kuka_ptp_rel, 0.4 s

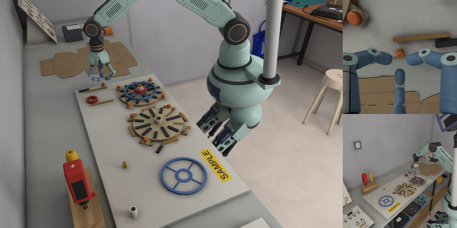R joints 12 41 77 3 53 16, 563 -123 47, 0 0 -100, 87 -49 0, 25, tips 0 -22 132, 17 10 132, -17 10 132. Torso joints 224. Base. Camera 603 1040 678, -25 -76 -60, -95 32 0

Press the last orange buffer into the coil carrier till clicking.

PTP_REL {A1 -0.08, A2 2.16, A3 0.17, A4 0.07, A5 -2.33, A6 -0.05}
GRIP(26.5)
